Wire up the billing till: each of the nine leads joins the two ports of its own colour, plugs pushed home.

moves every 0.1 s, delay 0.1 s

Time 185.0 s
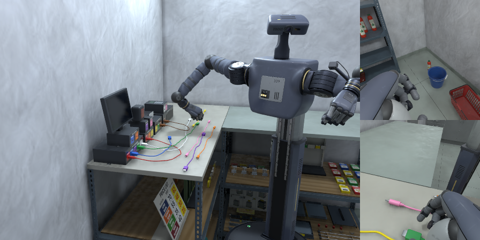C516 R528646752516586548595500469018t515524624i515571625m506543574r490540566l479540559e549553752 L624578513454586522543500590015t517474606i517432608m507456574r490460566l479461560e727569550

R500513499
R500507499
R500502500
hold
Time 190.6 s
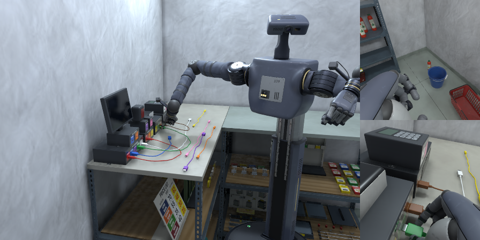C516 R474646717455588516531498595007t514530624i516559626m507545562r490542556l478542551e523559736 L624579513454586522543500590015t517474606i517432608m507456574r490460566l479461560e727569550

hold
hold
R497501501
hold
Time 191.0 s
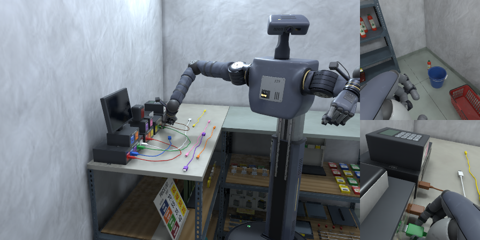C516 R473646717455588516531498595006t513530624i516559626m507545562r490542556l478542551e523559736 L624579513454586522543500590015t517474606i517432608m507456574r490460566l479461560e727569550

Rt505519494i504481492m500500501r499501500
R497501500t507529489i506471486l501500501
R496501499t507533486i507467483
R496501500i506467482
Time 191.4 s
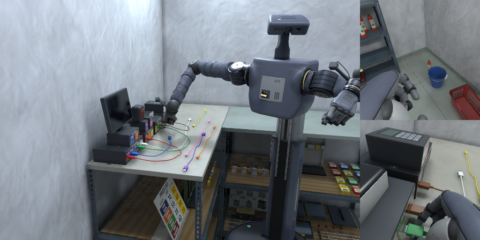C516 R473646718455588517531498595006t514531624i517559626m507545563r490543556l478542551e523559736 L624579513454586522543500590015t517474606i517432608m507456574r490460566l479461560e727569550

R496501502t507533485l500500499
R495501501m500500499
R493501499
R490502499
